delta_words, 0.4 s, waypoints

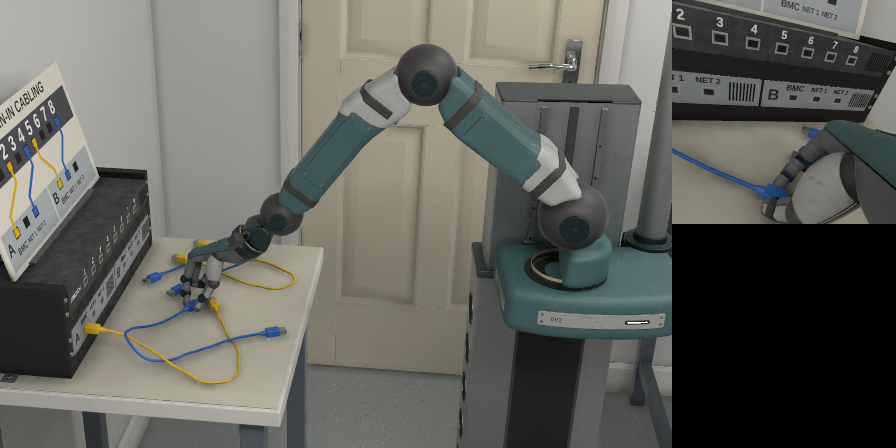R -244 934 1579, -32 88 -36, -76 -1 65, 3, tips 16 34 124, 16 61 125, 7 44 68. Base. Camera 949, 1 44 90, 100 -1 0

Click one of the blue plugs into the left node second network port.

R left 2 near 1 tipaway 17 ccw 21 tipright 10 close 3t500505499i501495499m500500501 B500500500
